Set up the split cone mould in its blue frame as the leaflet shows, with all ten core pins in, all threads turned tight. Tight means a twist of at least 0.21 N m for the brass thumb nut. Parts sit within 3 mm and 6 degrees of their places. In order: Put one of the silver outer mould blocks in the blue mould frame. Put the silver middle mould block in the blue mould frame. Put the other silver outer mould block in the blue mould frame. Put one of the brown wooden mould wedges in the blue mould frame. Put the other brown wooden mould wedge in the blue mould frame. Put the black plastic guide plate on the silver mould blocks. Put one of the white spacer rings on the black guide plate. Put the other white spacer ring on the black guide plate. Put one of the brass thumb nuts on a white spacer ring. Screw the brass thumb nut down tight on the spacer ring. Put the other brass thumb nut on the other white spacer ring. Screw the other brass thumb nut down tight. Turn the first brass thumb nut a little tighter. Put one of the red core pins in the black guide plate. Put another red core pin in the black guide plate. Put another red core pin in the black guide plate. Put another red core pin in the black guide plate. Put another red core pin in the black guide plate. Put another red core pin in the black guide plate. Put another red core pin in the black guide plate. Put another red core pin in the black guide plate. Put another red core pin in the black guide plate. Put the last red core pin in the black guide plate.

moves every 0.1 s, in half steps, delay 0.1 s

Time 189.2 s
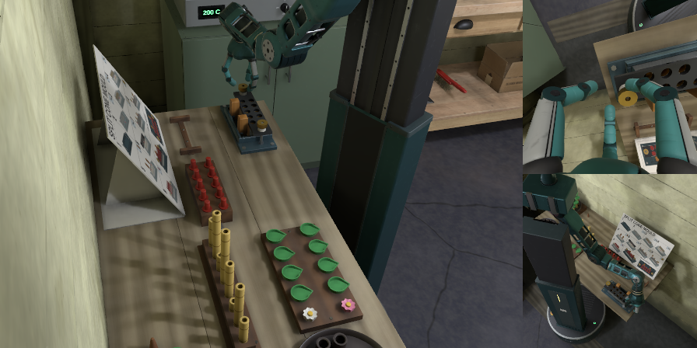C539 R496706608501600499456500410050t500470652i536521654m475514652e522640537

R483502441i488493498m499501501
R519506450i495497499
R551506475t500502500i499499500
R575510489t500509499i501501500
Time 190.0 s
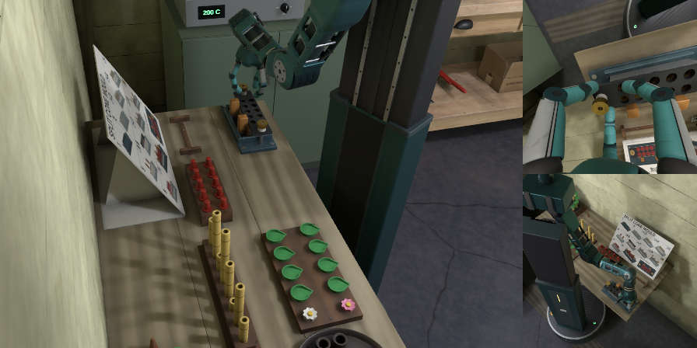C539 R503706600499600500457499410050t500472652i526515652m464521655e528645532

R458506548m512493496
R448504512m506497498
R453498471m501500500
R457498445i492495499
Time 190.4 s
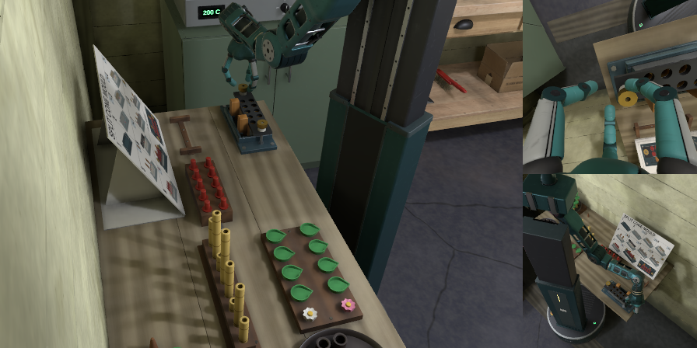C539 R496707608501600499456499410050t500470652i536521654m475514652e522640536

R482502442i489493498
R517506451i495497499
R551506475i499499500
R577510488t500508498i501501500
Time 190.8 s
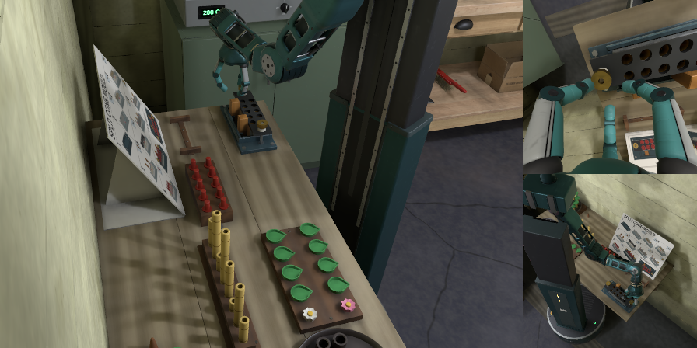C539 R492706598499600502457502410049t500461654i525514652m474515652e526647527

R567508509t500512498
R537500540
R501500558t500501500
R475502569t500498500
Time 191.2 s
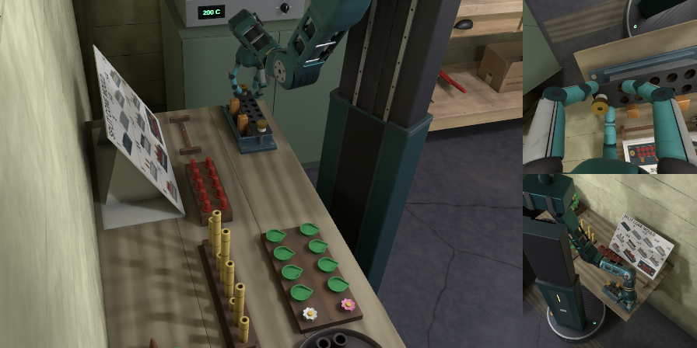C539 R503706600499600500457499410050t500472652i526515652m465520654e528645531

R458506548m511493497
R449504514
R452498473m501499500
R457498445i491495498
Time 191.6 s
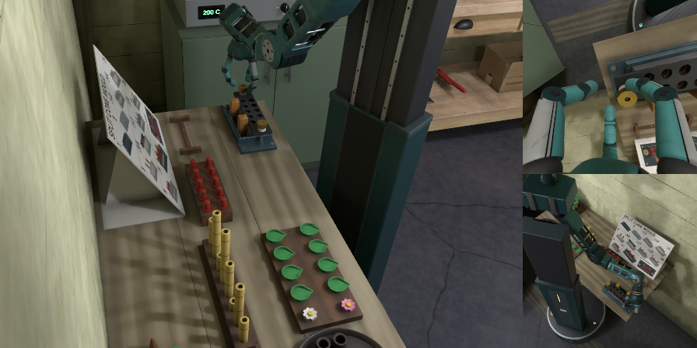C539 R496707608501600499456499410050t500470652i536521654m475514652e522640537

R485502443i488493498m499501501
R520506452i495497499
R551506475t500502500i499500500
R575510489t500508499
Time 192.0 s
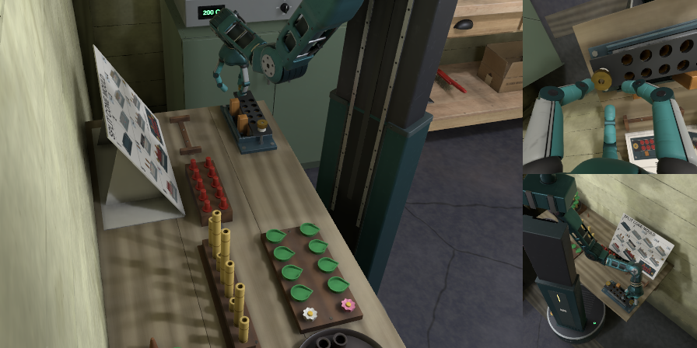C539 R493706598499600502457502410049t500460654i525514652m474515653e527647527

R566506510t500512498i501501500
R537500540
R501502558t500501499
R475502569t500498500m508495498
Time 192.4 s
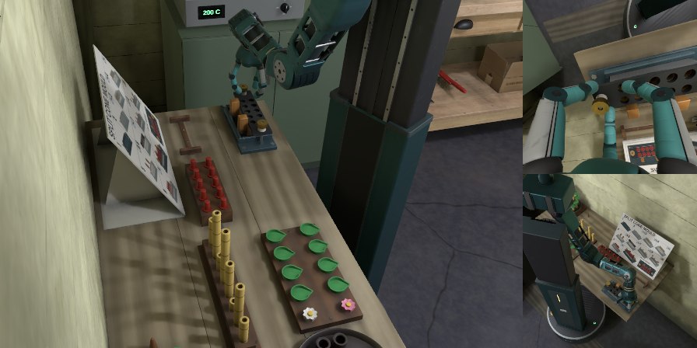C539 R503706601499600500457499410050t500472652i526515652m464521655e528645532

R458506548m512493497
R453504513m505497498
R479498473m501500500
R503498452i493496499
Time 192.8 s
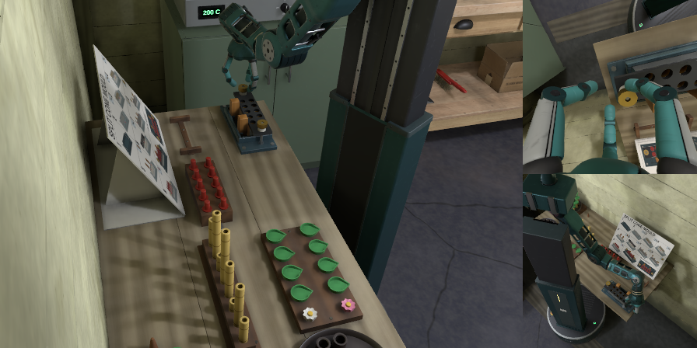C539 R497707608501600499456500410048t500470652i534519654m475514652e523641536

R509502464i492495498
R502506489i497498499
R502504506i499500500
Ri501501500
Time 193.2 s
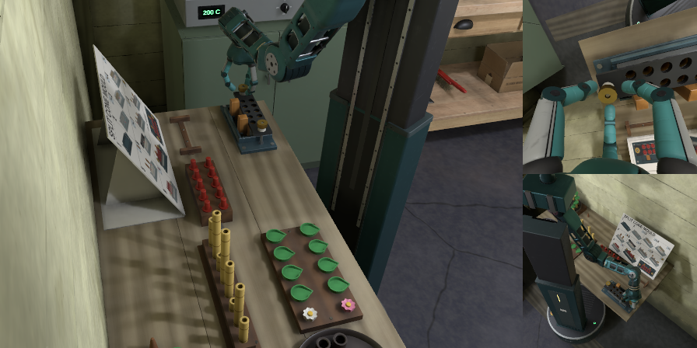C539 R497707601500600501456501410043t500470652i525514652m474515653e526645531

R509502503m499500500
R530502501
R546502507
R522504528
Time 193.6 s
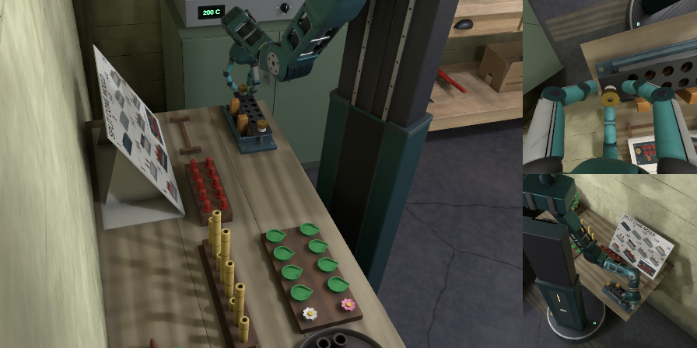C539 R501706603499600500456500410047t500470652i526515652m470517653e528646531

R489506544m508496498
R462504533m510494497
R447502508m504498499
R451502475
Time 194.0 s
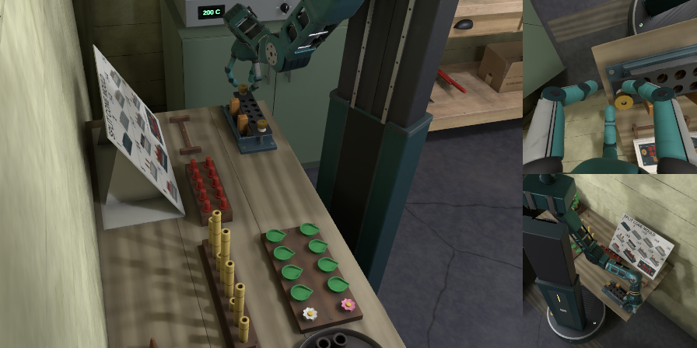C539 R498707609501600500456500410045t500470652i529517653m475515652e523640538

R456502450m499501500
R486502444i489493498m499501500
R522504451i494497499
R549504473i499499500
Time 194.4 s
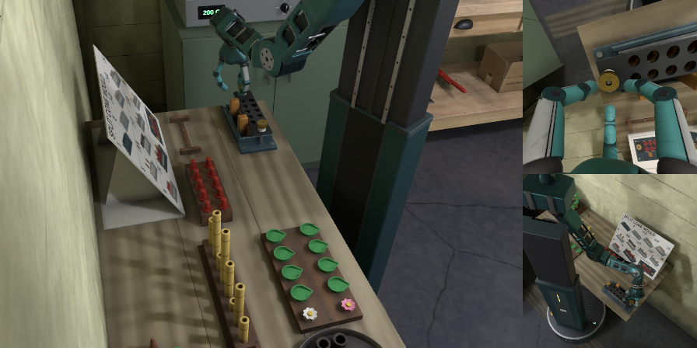C539 R492706599500600501456501410046t500466653i526515652m474515652e525646529

R572508489t500508499
R562506513t500512498
R535500544t500505499
R502502559t500500499m501499500
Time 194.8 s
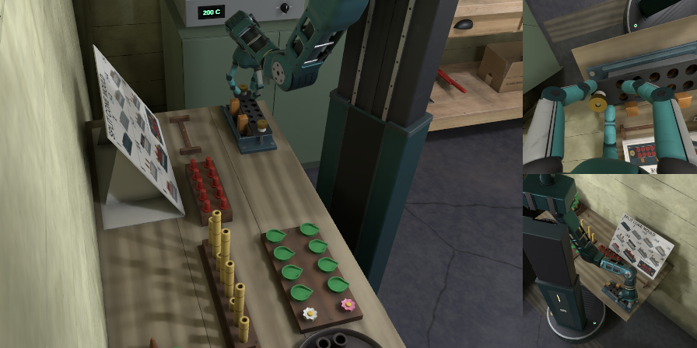C539 R503707599499600500456499410046t500471652i526515652m470518653e529647529

R476502568t500498500m509495499
R459506546m512493498
R449504511m506497499
R453500471m501500500
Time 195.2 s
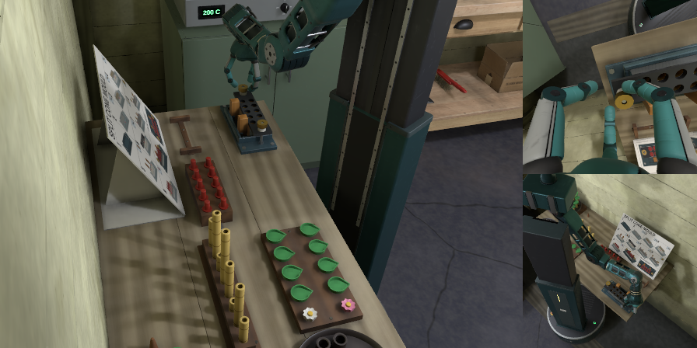C539 R498707609501600499456500410046t500470652i530517653m475515652e523640538

R455500446i493496499
R481502440i489494498
R516504453
R535504498i499499500
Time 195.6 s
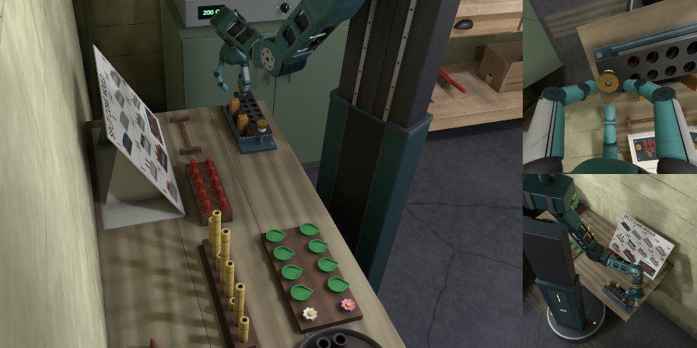C539 R491706599500600502456501410046t500465653i526515652m475515652e524645529

R545508527t500508498
R532504524t500508498i501501500
Rt500503500
Rt500500501
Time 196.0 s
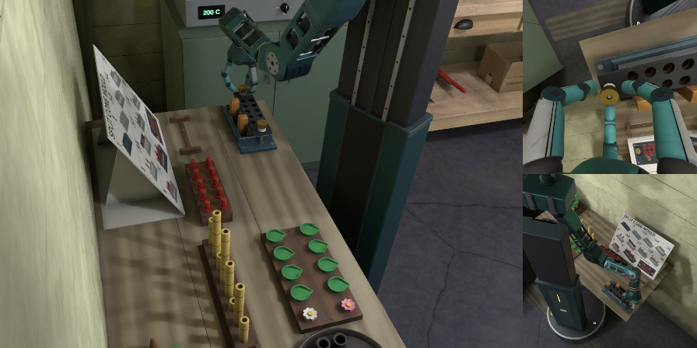C539 R498707602500600500456500410042t500471652i526515652m475515652e526644532

hold
Rt500499500
hold
R507500503
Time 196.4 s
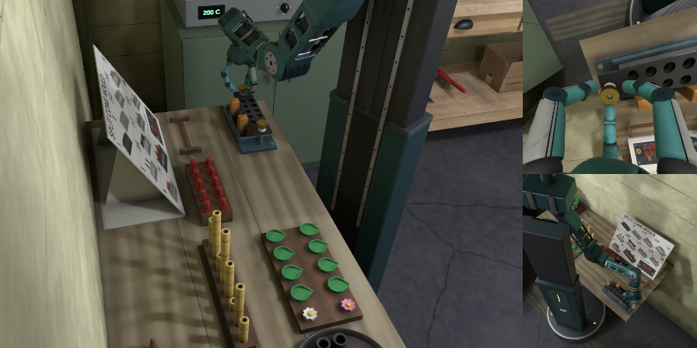C539 R497707602500600500456500410043t500470653i526515652m475515652e526644532

hold
R502502503
hold
hold
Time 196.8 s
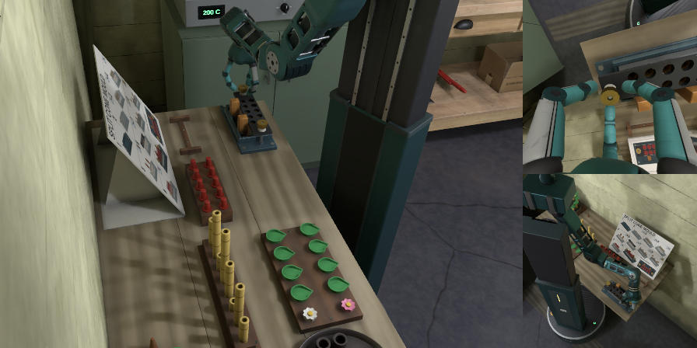C539 R498707602500600500456500410043t500470652i526515652m475515652e526644532

hold
R503502501500472500500t500501500m501499500
R500502500500446500500t500505499i494497498m506496498
R502502499500436500500t500502500i498499500m502499500
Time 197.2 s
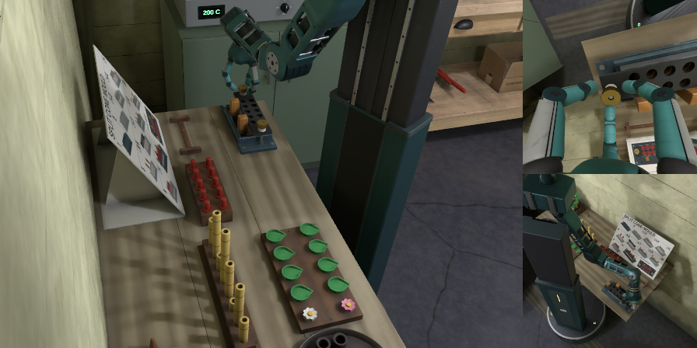C539 R498707603500600500469500405042t500471652i526515652m475514652e528646530

R503502501500436500500t500503499i497498499m504498499
R503504501500436500500t500508498i491495497m510495497
R502504503500442500500t500501500i499500500m501499500
R502502503500464500500t500498501i502501501m496502501
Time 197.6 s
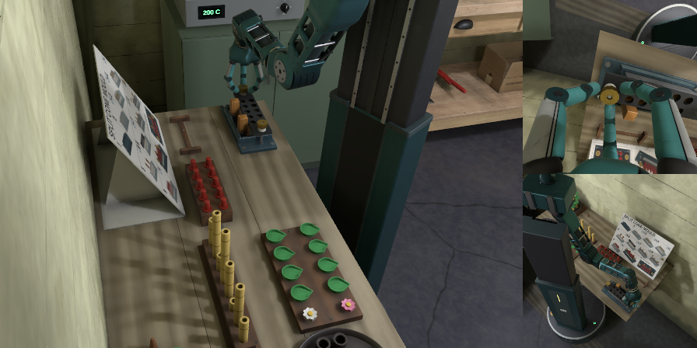C539 R498707602500600500517500401028t500477651i519511650m481511651e532648528

Ri505503503m494503502
R504502502500498500500t500498501i502501502
Rm499501500
R501504502
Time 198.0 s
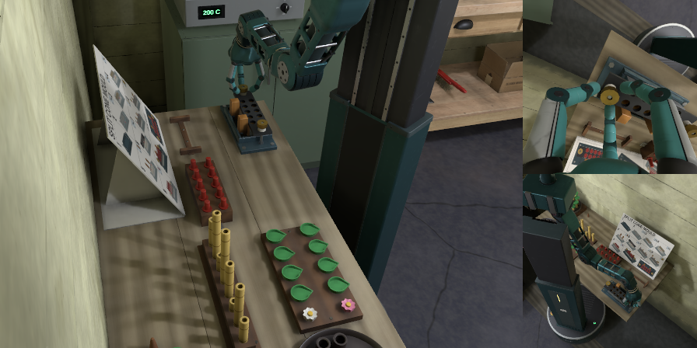C539 R498707603500600500527500404038t500473653i523513653m476514653e533648527

Rt500503500i497498500m503498500
Rt500505500i494497499m504498500
R500502500498500501500t500505500m504498500
Rt500505500i495497500m504497500
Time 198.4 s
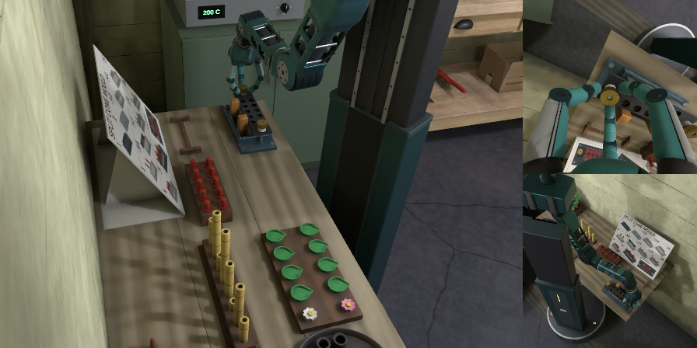C539 R498707602500600500527500404029t500478653i519511653m479512652e533648528

Rt500503500i498499500m504498500
Rt500502499i498499499m501499499
Rt500511495i486492493m513492493
Rt500521489i475485483m525486484
Rt500527485i468482477m532482478
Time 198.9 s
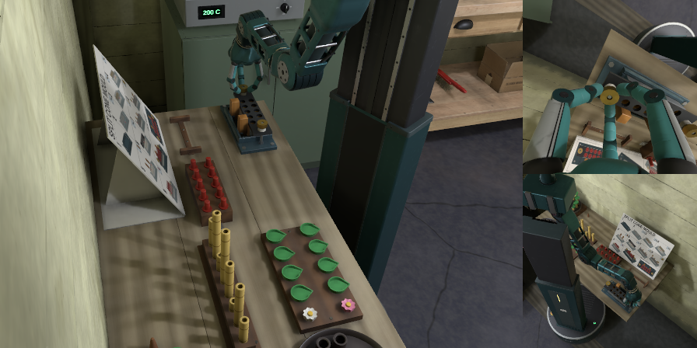C539 R498707602500600500527500404024t500480652i517510652m482510652e533648528

hold
Rt500523488i472484481m527484482
Rt500518491i478487486m521488487
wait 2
R503500501500504500500
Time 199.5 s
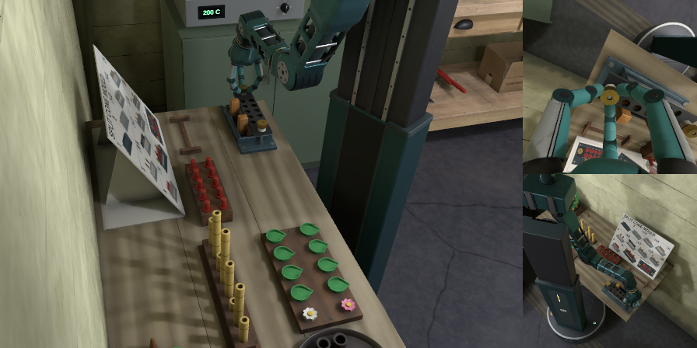C539 R498707602500600500527500404023t500480652i517510652m482510652e533648528

R503500501500524500500
R503500501500546500500
R503500501500558500500t500521489i475485483m525486484
R501500502500556500500t500518491i478487486m522488487
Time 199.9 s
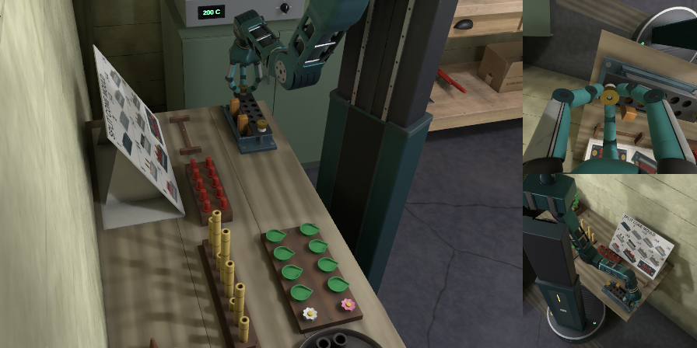C539 R498707602500600500498500400023t500480652i517510652m482510652e530648528

R501500502500534500500
R502500503500512500500
hold
hold
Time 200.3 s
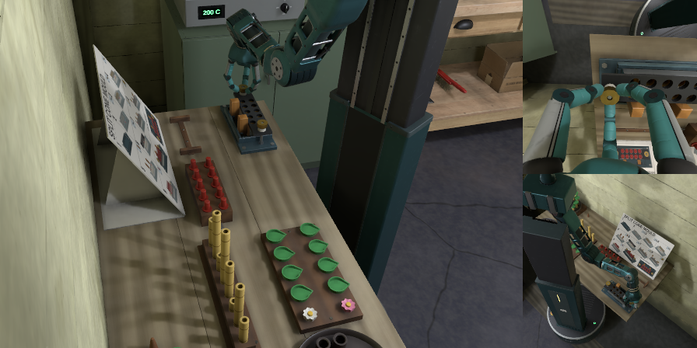C539 R498707602500600500482500402023t500480652i517510652m482510652e529647529

R501500502500524500500t500522488i474484482m526485483
R501500502500550500500t500521489i475485483m525486484
R501500502500560500500t500518491i478487486m522488487
R501500502500556500500
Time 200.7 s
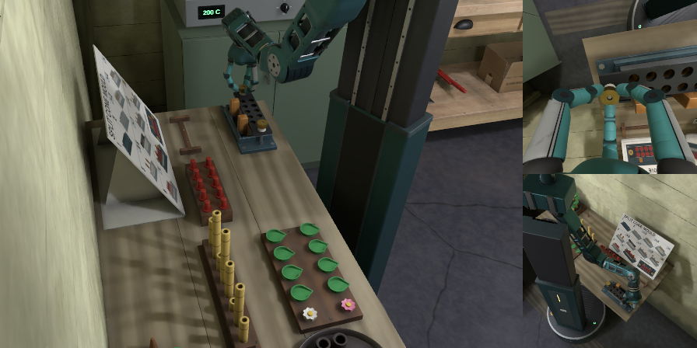C539 R498707602500600500454500411023t500481652i517510652m482510652e526644532

R502500503500534500500
Rt500519490i476486485m523487486
hold
Rt500522488i474484482m526485483
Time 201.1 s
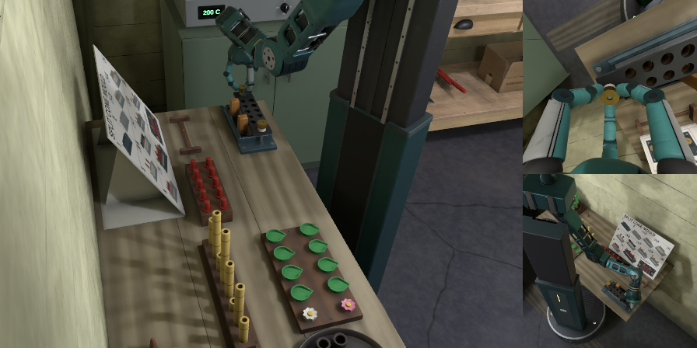C539 R498707602500600500441500419023t500481652i517510652m482510652e524643534

R502500503500504500500t500525486i470482478m530483479
R502500503500524500500
R502500503500544500500
R502500503500554500500
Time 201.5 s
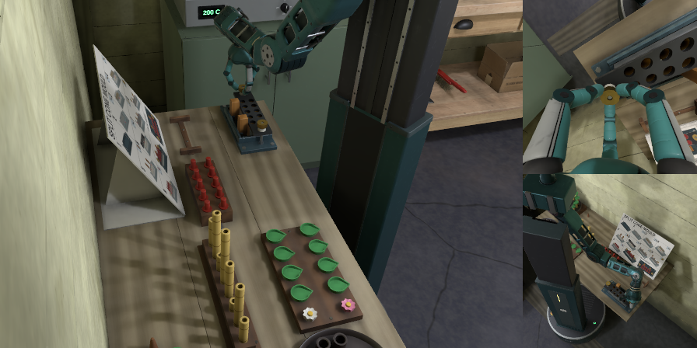C539 R498707602500600500428500430023t500481652i517510652m482510651e522640536

R502500503500556500500
R502500503500556500500
R502500503500552500500
R502500503500532500500
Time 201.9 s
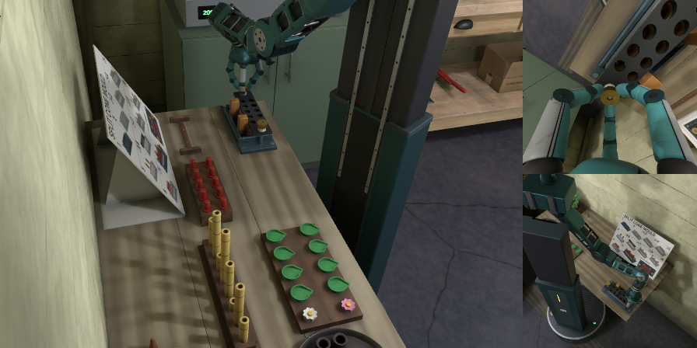C539 R498707602500600501407500464023t500481652i517510652m482510651e517633543

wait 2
Rt500519490i476486484m523487485
Rt500507497i491495496m509495496
Rt500499500i501500500m499500500
Rt500499500
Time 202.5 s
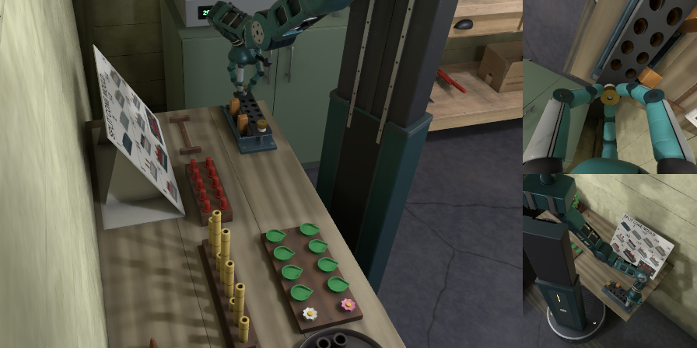C539 R498707602500600501405500469024t500480652i518510652m482511652e517632544

Rt500498500i501500500m499501500
Rt500498500i501500500m499501500
Rt500496499i502501499m497502499
Rt500497500i502501499
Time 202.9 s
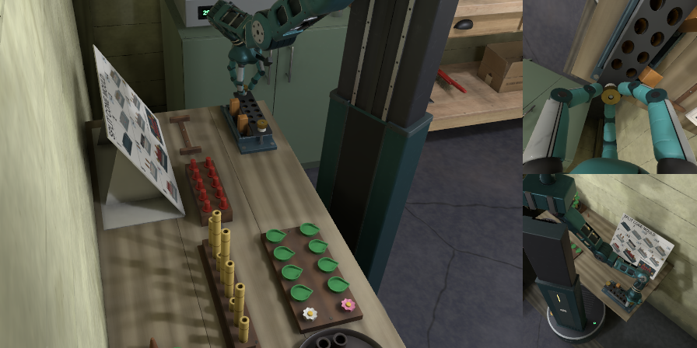C539 R498707602500600501405500469030t500477652i521512653m479512652e517632544

Rm499500500
hold
R503502501497496499500t500499500i501501500m500500501
R501504502498468501500i501501501m499501501
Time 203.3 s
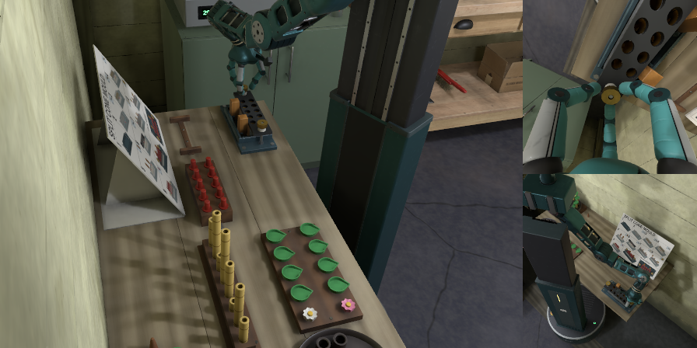C539 R498707602500600500405500468034t500475652i522513652m478513652e517632544

R499504503500438500500t500498501
R502502499500426500500
R502502499500424500500t500499500
R503504501501424502500
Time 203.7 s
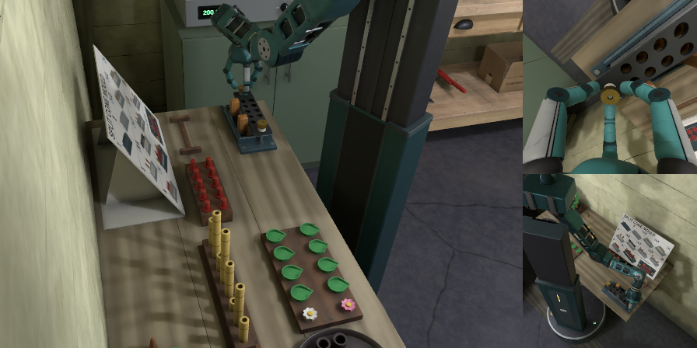C539 R498707602500600500434500425037t500473653i523513653m477513653e522641535

R502502503501424502500
R502502503500424500500
R501504502500422500500
R503504501500422500500
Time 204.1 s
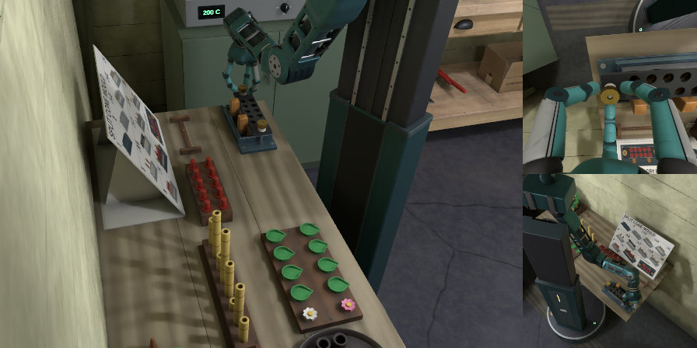C539 R498707602500600500487500401037t500473652i523513653m477513653e529647529

R503502501500430500500
R504502502500456500500
hold
R502502503
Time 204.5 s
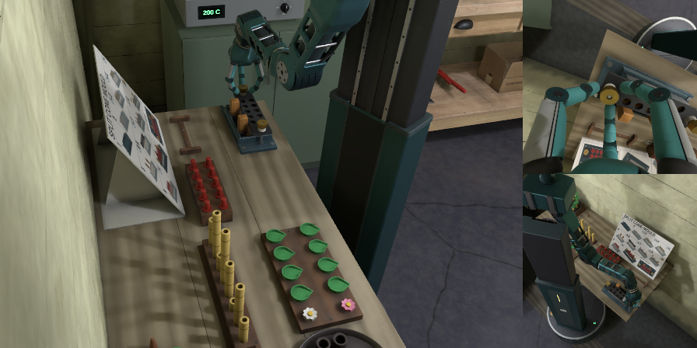C539 R498707602500600500521500402037t500473652i523513653m477513653e532648527

hold
hold
hold
R502504499
hold
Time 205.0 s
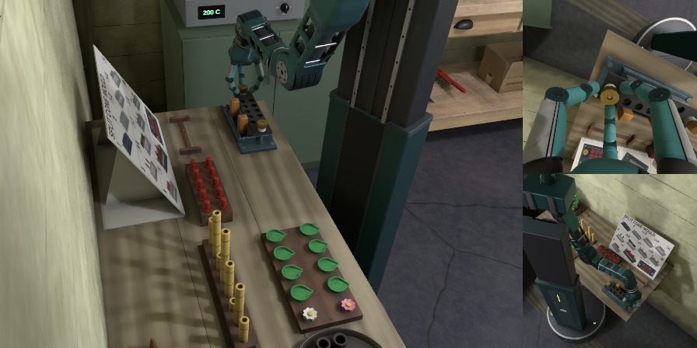C539 R498707602500600500521500402037t500473652i523513653m477513653e532648527

hold
hold
R499502503t500504500i495497500m504497500
hold
Rt500504500i495497500m505497500
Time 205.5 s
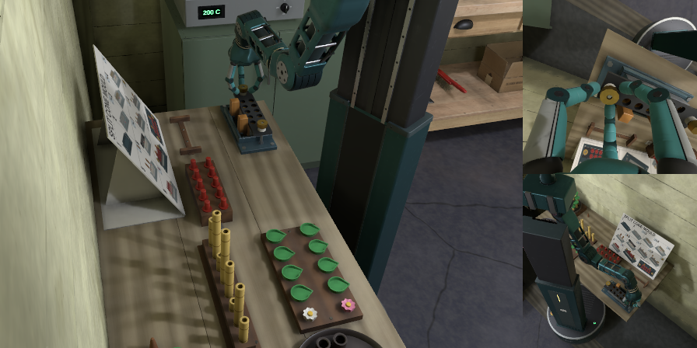C539 R497707602500600500520500402030t500476652i520511653m480512653e532648527

R501502502t500504500i495497500m505497500
Rt500504501i499499500m505497500
Rt500504499i493496497m506496497
Rt500513493i480489488m518489489
R501502502500504500500t500518490i474485484m524486484
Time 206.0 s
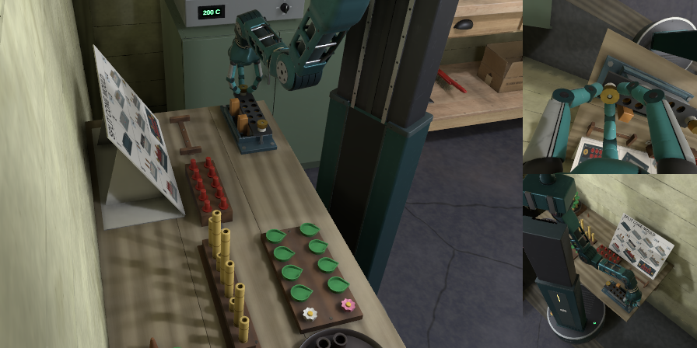C539 R497707602500600500520500402025t500479653i518510653m483510653e532648527

R501502502500524500500
R501500502500548500500t500518490i474485483m524486484
R501500502500558500500t500521489i472484481m527485482
R501500502500560500500t500523487i469482478m530483479
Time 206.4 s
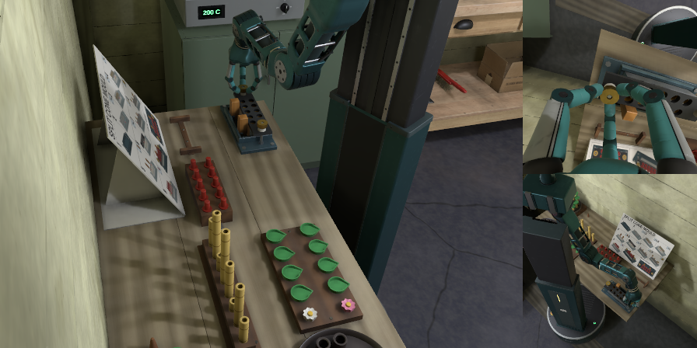C539 R497707602500600500497500400023t500480652i517510652m483510652e529647529

R501500502500560500500t500524486i468481476m531482477
R501500502500560500500
R501500502500562500500
R501500502500558500500
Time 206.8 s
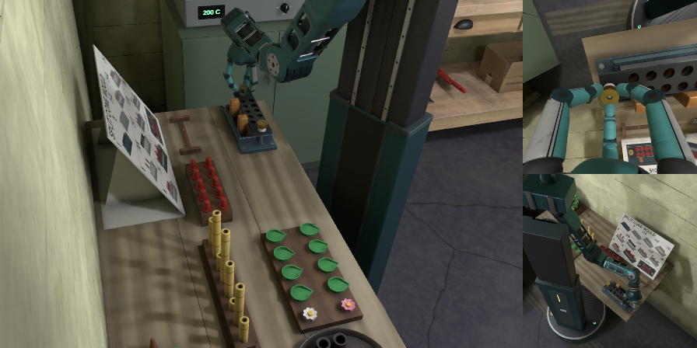C539 R497707602500600500454500411023t500480651i517510652m483510652e525643533

R501500502500536500500
R501500502500514500500
hold
hold
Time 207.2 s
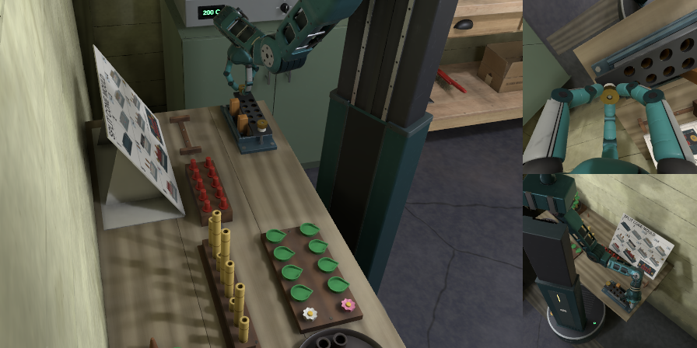C539 R497707602500600500437500423023t500480651i517510652m483510652e523642535

hold
hold
R501498502
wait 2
R501498502500530500500
R501498502500554500500
R501498502502562499500
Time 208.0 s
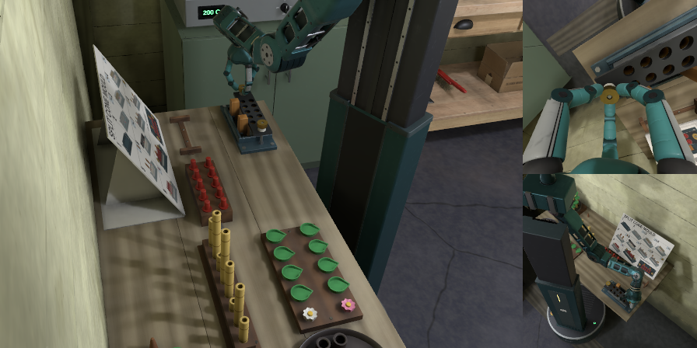C539 R497707602500600499427500432023t500479651i517510652m484509652e521639538

R501498502502558499500
R506498501500538500500i468482477m529484479
hold
hold
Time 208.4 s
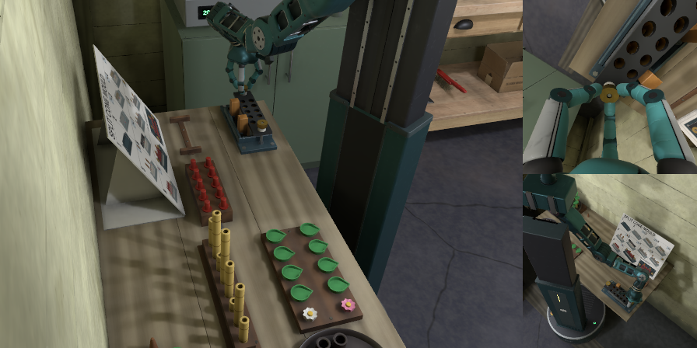C539 R497707602500600500409500458023t500479651i517510652m485509652e518634542

hold
R503502501500500500500
hold
hold
hold
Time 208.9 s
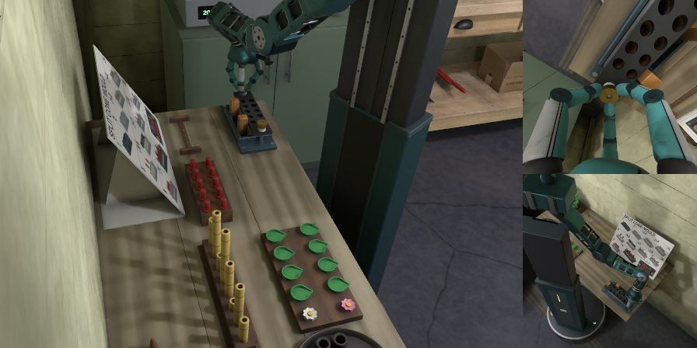C539 R497707602500600500409500458023t500479651i517510652m484509652e518634542

R501502502500500500500
Ri469481477
Ri469480477
Ri469480477
Rt500524487i471481478m528484480
Rt500512495i485490492m514492492
Rt500499500i499500500m500500501
Ri501500500m499500500
Rt500499500i501501500m499500500
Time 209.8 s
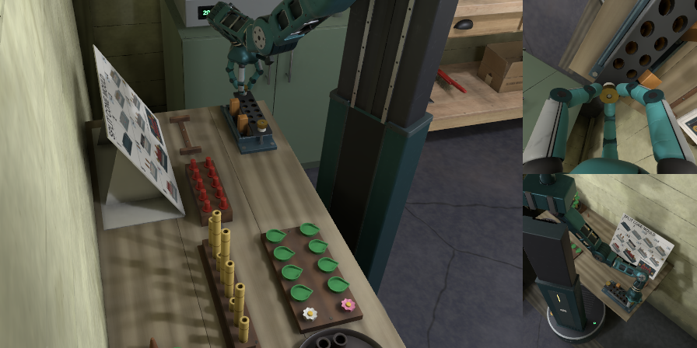C539 R497707602500600500409500458026t500477652i518510653m483510653e518634542

Rt500499499i501501499m499501499
Rt500497499i502501499m498501499
Rt500497500i502501500
Rt500498500i502501500m498501500
R503502501500484500500t500500501i503502500m496502500
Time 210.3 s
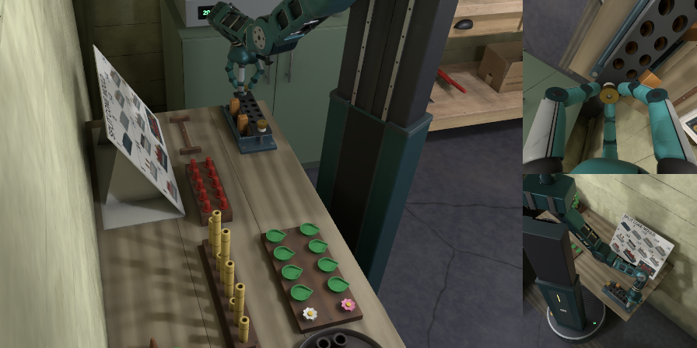C539 R497707602500600500409500458032t500474651i520512652m481511652e518634542

R504500502499454498500
R503500501499436498500t500500501
R501502502500430500500
R501502502499428503500
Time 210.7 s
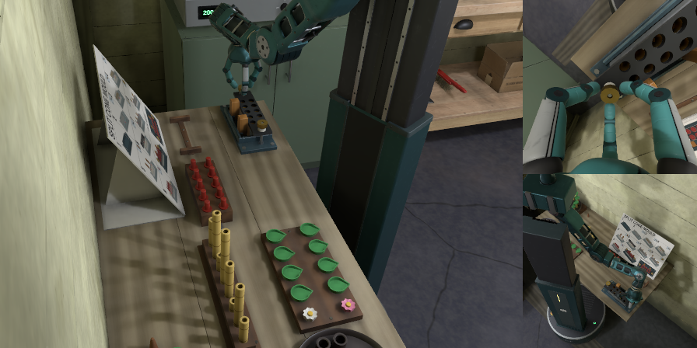C539 R497707602501600500430500429036t500474652i523513652m477513652e522641535

R503502501500428500500
R504504502500430500500
R504504502500430500500
R501502502500430500500
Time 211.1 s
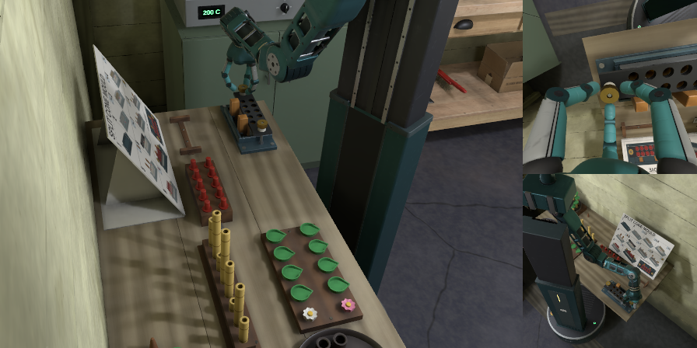C539 R497707602500600500477500403037t500473652i523513652m477513652e528647529

R501502502500430500500
R504502502501448502500
R504502502501476502500
hold
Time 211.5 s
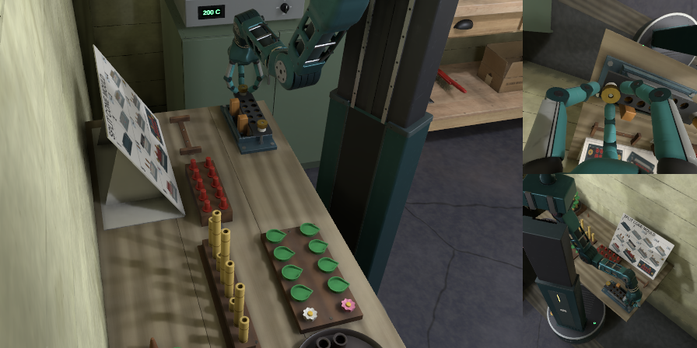C539 R497706602500600501520501402037t500473652i523513652m477513652e532648527

hold
hold
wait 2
R503504501
hold
